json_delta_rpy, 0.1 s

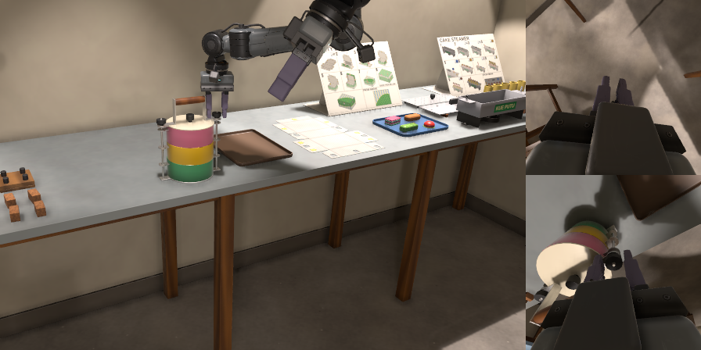R 299 -430 985, 0 0 -100, -98 22 0, 35. L 411 246 1239, 56 0 -83, -47 -83 -32, 14. Base. Camera 777 1030 1469, -37 -84 -41, -92 38 4

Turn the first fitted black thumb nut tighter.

{"right": {"position": {"x": 0.0, "y": -0.1, "z": 6.0}, "grip": 0.44}}
